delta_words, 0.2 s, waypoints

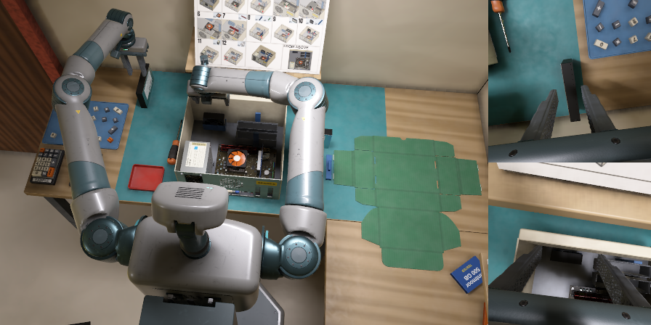R -129 1374 947, 4 94 34, 100 0 -10, 96. L -415 1376 1081, 0 100 0, -100 0 10, 42. Base. Camera 2401, -1 89 45, 100 1 0

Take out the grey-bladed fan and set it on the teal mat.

R left 1 down 61 tipaway 0 L right 0 tipaway 0 B500500500
